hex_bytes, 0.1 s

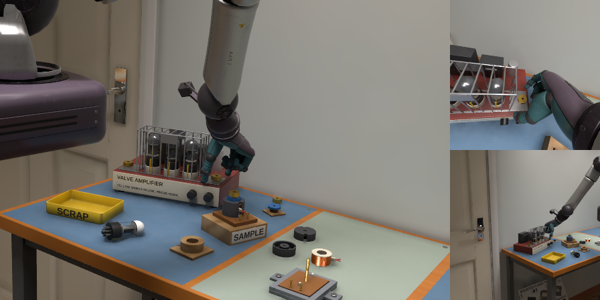R 11 405 1318, -26 94 22, 65 -1 76, 41, tips 15 8 124, 15 85 125, 7 43 74, -10 41 66, -22 40 59. Camera 473, 2 26 97, 100 -7 0

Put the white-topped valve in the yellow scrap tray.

8197CB7837F98047DF924800800800800800800800800800800800800800800800
